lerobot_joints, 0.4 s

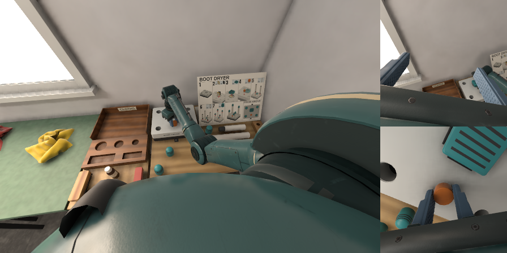R joints 37 -6 7 65 -10 -100 158, 555 -216 869, 3 -1 -100, 30 -95 2, 30. L joints 69 39 -12 133 -115 88 9, 424 145 1418, 80 -57 -18, -59 -71 -38, 110. Torso joints 496. Base. Head -32 50. Camera 95 -39 1419, 54 -33 -77, -52 -85 0
{"right_j1.pos": 36.9, "right_j2.pos": -6.2, "right_j3.pos": 7.1, "right_j4.pos": 65.4, "right_j5.pos": -9.8, "right_j6.pos": -99.8, "right_j7.pos": 158.5, "right_grip.pos": 28, "left_j1.pos": 68.7, "left_j2.pos": 38.7, "left_j3.pos": -11.9, "left_j4.pos": 133.2, "left_j5.pos": -115.0, "left_j6.pos": 87.6, "left_j7.pos": 9.4, "left_grip.pos": 100, "t1.pos": 496.0, "forward.pos": 0.0, "left.pos": 0.0, "turn_left.pos": 0.0, "pan.pos": -31.6, "tilt.pos": 50.4}

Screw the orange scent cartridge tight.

{"right_j1.pos": 36.7, "right_j2.pos": -6.4, "right_j3.pos": 7.4, "right_j4.pos": 65.8, "right_j5.pos": -9.9, "right_j6.pos": -99.7, "right_j7.pos": 159.1, "right_grip.pos": 24, "left_j1.pos": 68.8, "left_j2.pos": 38.7, "left_j3.pos": -12.0, "left_j4.pos": 133.2, "left_j5.pos": -114.9, "left_j6.pos": 87.6, "left_j7.pos": 9.4, "left_grip.pos": 100, "t1.pos": 495.9, "forward.pos": 0.0, "left.pos": 0.0, "turn_left.pos": 0.0, "pan.pos": -31.6, "tilt.pos": 50.4}
